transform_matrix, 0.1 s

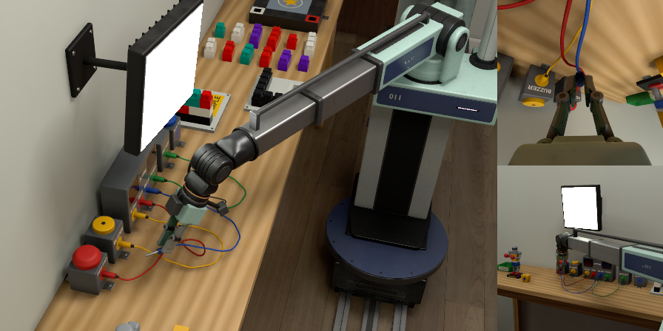R 851 -522 878, 32 -37 -87, 75 66 0, 13. Base. Camera 1978 -109 2120, -75 -15 -64, -24 97 4
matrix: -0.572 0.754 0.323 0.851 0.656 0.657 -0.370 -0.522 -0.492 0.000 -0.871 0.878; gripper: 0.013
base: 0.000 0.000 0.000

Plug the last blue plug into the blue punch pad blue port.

matrix: -0.494 0.823 0.279 0.778 0.717 0.568 -0.405 -0.528 -0.492 0.000 -0.871 0.897; gripper: 0.000
